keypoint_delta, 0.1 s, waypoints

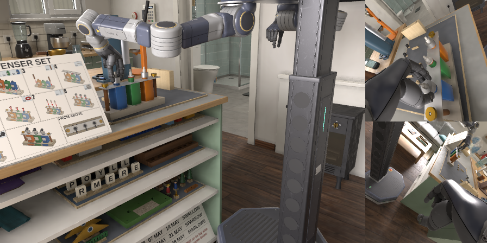R 506 153 1719, 0 100 0, -67 0 -74, 18, tips 15 24 124, 15 70 126, 7 43 74, -10 40 66, -21 39 59. L -265 209 1187, 0 100 0, -28 0 -96, 27, tips 14 -25 124, 24 -66 126, 6 -67 125, -10 -43 56, -22 -42 51. Base. Camera 1247, -1 32 95, 100 3 0

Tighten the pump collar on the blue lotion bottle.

R500500499497500497503499504t500500500i500500500m500500500r500501500l499500500 L500501501525500489475501505t500504500i500495500m500495500r499500500l501501501 B499500500
